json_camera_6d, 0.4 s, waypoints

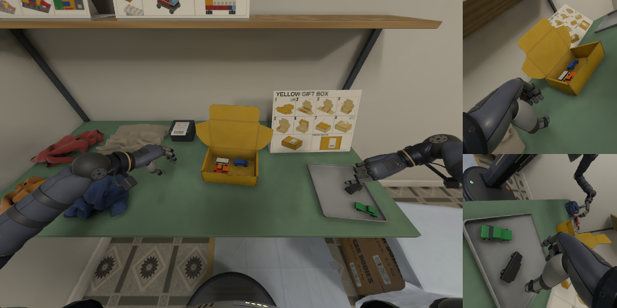R 490 94 595, -15 39 91, -93 26 -26, 60, tips 15 -4 124, 15 98 125, 6 43 74, -10 40 66, -22 39 60. L -236 45 575, 19 46 87, -54 79 -30, 36, tips 15 -21 124, 21 -73 126, 4 -72 125, -12 -73 121, -28 -75 110. Base. Head 0 46. Camera 575, 0 -70 -72
{"right": {"position": [0.490, 0.094, 0.595], "rotation": [0.333, 0.886, -0.322, -0.931, 0.256, -0.260], "gripper": 0.060, "thumb": [0.015, -0.004, 0.124], "index": [0.015, 0.098, 0.125], "middle": [0.006, 0.043, 0.074], "ring": [-0.010, 0.040, 0.066], "little": [-0.022, 0.039, 0.060]}, "left": {"position": [-0.236, 0.045, 0.575], "rotation": [0.819, 0.410, -0.402, -0.540, 0.787, -0.297], "gripper": 0.036, "thumb": [0.015, -0.021, 0.124], "index": [0.021, -0.073, 0.126], "middle": [0.004, -0.072, 0.125], "ring": [-0.012, -0.073, 0.121], "little": [-0.028, -0.075, 0.110]}, "base": [0.000, 0.000, 0.000], "head": [0.001, 0.799]}

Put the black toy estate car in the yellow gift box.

{"right": {"position": [0.511, 0.099, 0.594], "rotation": [0.366, 0.873, -0.321, -0.918, 0.283, -0.277], "gripper": 0.061, "thumb": [0.015, -0.005, 0.124], "index": [0.015, 0.098, 0.125], "middle": [0.006, 0.044, 0.074], "ring": [-0.010, 0.040, 0.066], "little": [-0.021, 0.039, 0.060]}, "left": {"position": [-0.237, 0.045, 0.575], "rotation": [0.819, 0.410, -0.402, -0.540, 0.787, -0.298], "gripper": 0.036, "thumb": [0.015, -0.021, 0.124], "index": [0.020, -0.072, 0.126], "middle": [0.004, -0.072, 0.125], "ring": [-0.012, -0.073, 0.122], "little": [-0.028, -0.075, 0.110]}, "base": [0.000, 0.000, 0.000], "head": [0.002, 0.799]}
